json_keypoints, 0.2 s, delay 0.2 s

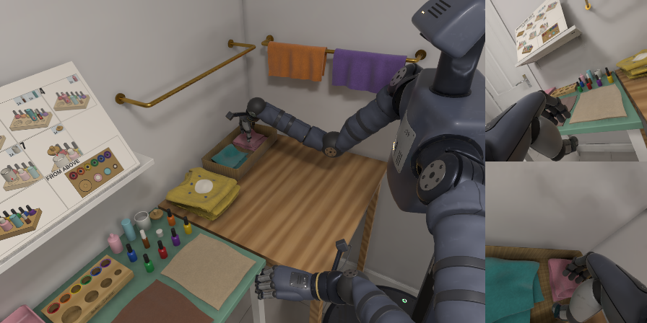R 629 -451 112, 5 -8 -100, 49 -87 10, 50, tips 15 15 124, 21 79 126, 4 79 125, -12 80 122, -28 82 110. L 414 252 101, 50 -22 -84, -86 -7 -50, 34, tips 15 -22 124, 21 -71 125, 4 -71 125, -12 -72 122, -28 -74 109. Base. Camera 315 762 858, 22 -79 -58, -97 -21 -8
{"right": {"points": [622.1, -441.5, 231.0, 611.4, -421.2, 108.2, 645.6, -481.5, 115.0], "thumb": [15.3, 14.7, 124.0], "index": [21.1, 79.4, 125.6], "middle": [4.2, 79.2, 125.4], "ring": [-12.3, 79.8, 121.6], "little": [-28.0, 82.2, 109.7]}, "left": {"points": [354.3, 278.5, 201.8, 391.3, 250.4, 88.0, 437.6, 254.1, 114.7], "thumb": [15.0, -22.3, 124.1], "index": [20.8, -71.0, 125.2], "middle": [3.7, -70.9, 125.0], "ring": [-12.4, -71.7, 121.9], "little": [-28.0, -73.7, 108.9]}, "base": [0.0, 0.0, 0.000]}

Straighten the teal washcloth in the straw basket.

{"right": {"points": [629.1, -428.6, 210.4, 619.2, -402.1, 88.7, 643.4, -467.3, 92.5], "index": [21.1, 79.5, 125.6], "middle": [4.3, 79.3, 125.4], "ring": [-12.3, 80.0, 121.6], "little": [-28.0, 82.3, 109.6]}, "left": {"points": [354.3, 278.5, 201.8, 391.2, 250.5, 87.9, 437.7, 254.2, 114.7], "thumb": [15.2, -22.2, 124.1], "index": [20.7, -71.0, 125.2], "ring": [-12.4, -71.8, 121.8], "little": [-28.0, -73.9, 108.9]}}
